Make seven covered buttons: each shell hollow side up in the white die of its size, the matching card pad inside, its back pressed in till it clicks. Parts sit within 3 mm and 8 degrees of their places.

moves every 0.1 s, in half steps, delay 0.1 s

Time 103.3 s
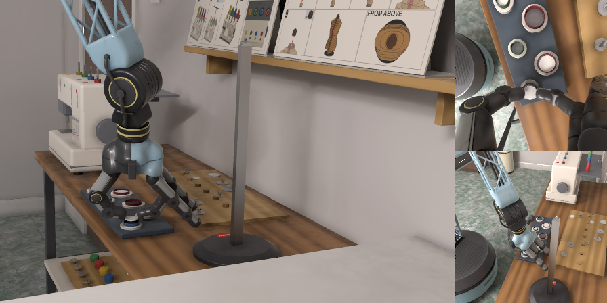C512 R459595538497597525599500513018t500477658i530619662m500518660r470621660e400431512

hold
hold
hold
Ri500502498m500499500
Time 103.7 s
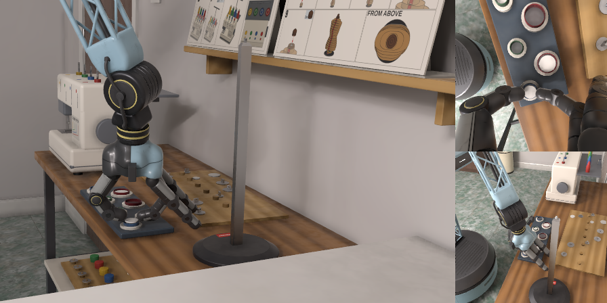C512 R459596538497597525599500513018t500477658i530619662m500518660r470621660e400432512

R500502500i500501499
R500500500t500499500i500501500m500501500
R500496500
R500490500t500498500m500502500
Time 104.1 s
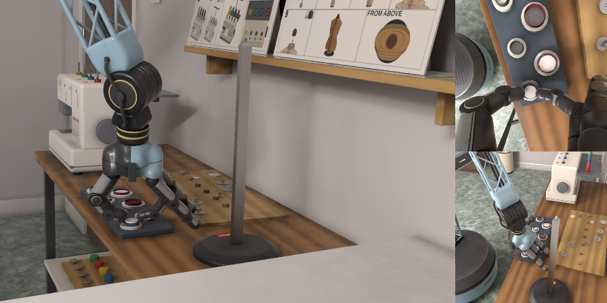C512 R459596538497597525599500513019t500476658i530617663m500519660r470621660e400431512

R499480504t500496500i500504497m500505500r500502499
R499472518500496497500t500498500i500505496r500502498
R500468538498490496500i500504496r500503497
R499478567496482496500i500502498
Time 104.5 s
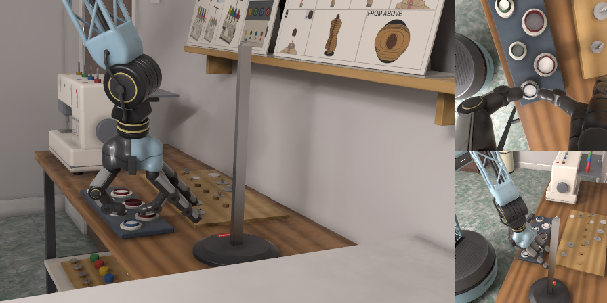C512 R459591540498597525599498515026t500474658i530622659m500523660r470621660e398427515

R500492592494474495500i500504496r500504496
R501500606494466492500i500503497r500505496
R500500610492462490500i500505496
R500502613491458489500r500503497e496506594
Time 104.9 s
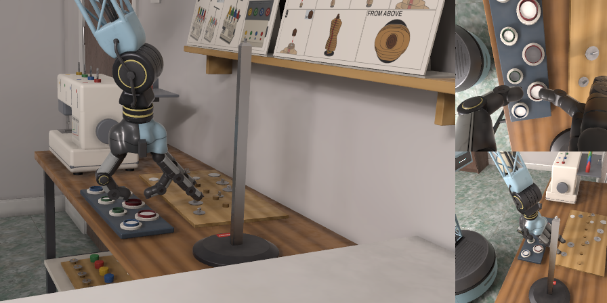C512 R459589563498598520592494540027t500474658i530620661m500524660r470624658e397427530

R501504615491454489500e495510595
R500504613491452492500
R498502612491452492500
R500502613491452492500
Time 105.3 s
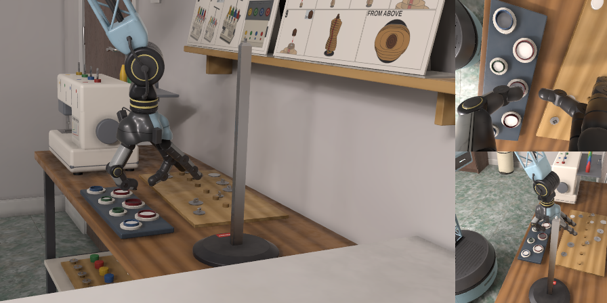C512 R459590588499599513571492570027t500474658i530623659m500524660r470625657e396430550

R500502613490452493500
R501504612490454493500
R501504612491458495500
R500504608493464496500
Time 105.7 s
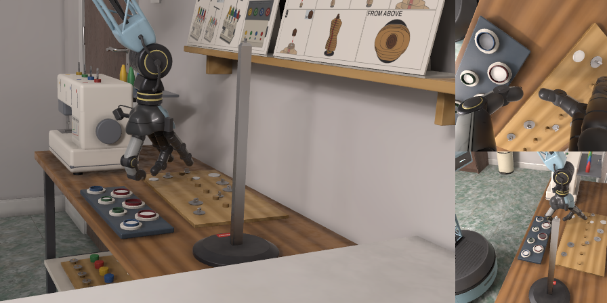C512 R459591609500600506546495589027t500474658i530623658m500524660r470625657e394437567

R501502600494470497500
R499502585496478499500
R499502567497484497500
R501502544
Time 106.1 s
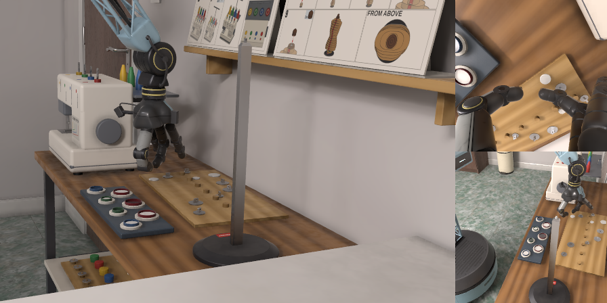C512 R459591629500600501527499596027t500474658i530623658m500524660r470625657e392444578

R500500527
hold
R499500501
hold
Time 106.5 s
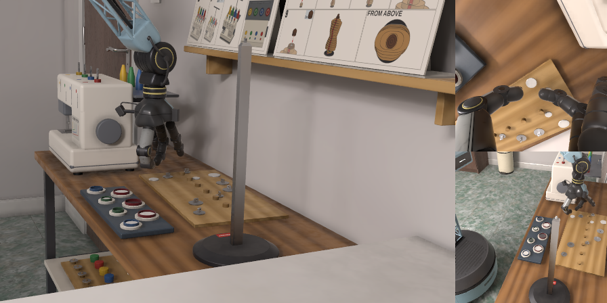C512 R459592634501600501525499597027t500474658i530623658m500524660r470625657e392445580

hold
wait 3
R500502500
R500506500
R500512500
